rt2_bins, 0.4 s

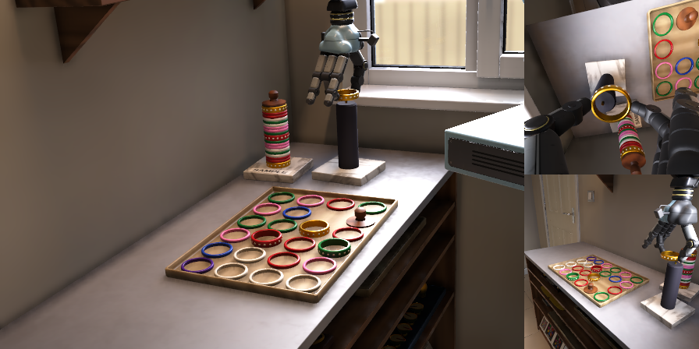R 686 15 239, -1 0 -100, -19 98 0, 63, tips 0 -45 170, 30 111 169, 0 42 171, -30 107 171. Camera -699 1263 671, 78 -54 -33, -59 -80 -8

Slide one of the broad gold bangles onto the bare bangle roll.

0 136 118 126 128 127 131 174 128 128 128 128 128 128 128 128 128 128 128 128
